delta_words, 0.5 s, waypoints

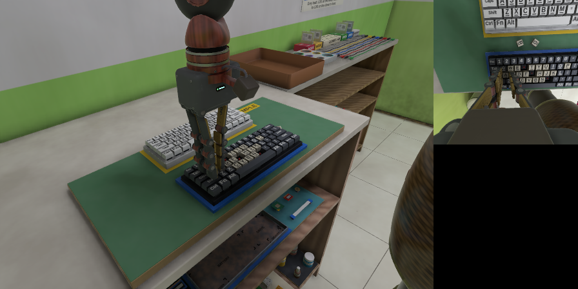R -16 291 389, 0 100 0, 74 0 67, 17. Camera 364, -2 54 84, 100 3 0

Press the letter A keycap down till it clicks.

R right 0 tipaway 0 close 17
